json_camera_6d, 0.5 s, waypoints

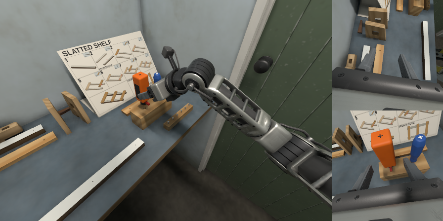R -54 -68 483, -61 6 79, 66 -51 55, 74. L -500 -9 338, 47 27 84, 69 49 -54, 55. Base. Camera 457, 0 -74 -68
{"right": {"position": [-0.054, -0.068, 0.483], "rotation": [-0.430, -0.860, -0.274, 0.663, -0.507, 0.551], "gripper": 0.074}, "left": {"position": [-0.500, -0.009, 0.338], "rotation": [0.557, -0.829, -0.041, 0.686, 0.488, -0.540], "gripper": 0.055}, "base": [0.000, 0.000, 0.000]}

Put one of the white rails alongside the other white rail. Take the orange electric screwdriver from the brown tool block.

{"right": {"position": [-0.054, -0.068, 0.483], "rotation": [-0.430, -0.860, -0.274, 0.664, -0.507, 0.550], "gripper": 0.074}, "left": {"position": [-0.602, 0.045, 0.380], "rotation": [0.555, -0.831, 0.031, 0.726, 0.465, -0.506], "gripper": 0.055}, "base": [0.000, 0.000, 0.000]}
